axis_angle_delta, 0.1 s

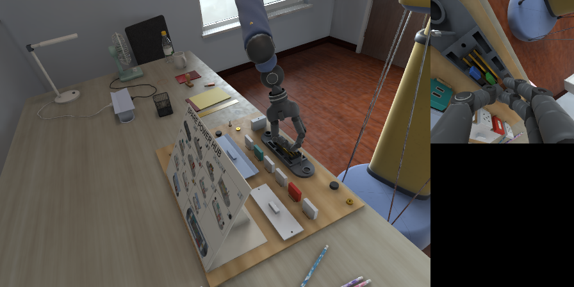R 607 -224 70, 1 39 -92, -60 74 30, 0, tips 0 -10 176, 15 11 178, -15 3 175. Camera 1191 188 707, -41 -64 -65, -77 62 -13

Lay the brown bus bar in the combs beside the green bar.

position: 0.0 0.0 0.0; thumb: 0.0 -0.2 0.0; index: 0.0 0.2 0.0; middle: 0.0 0.2 0.0
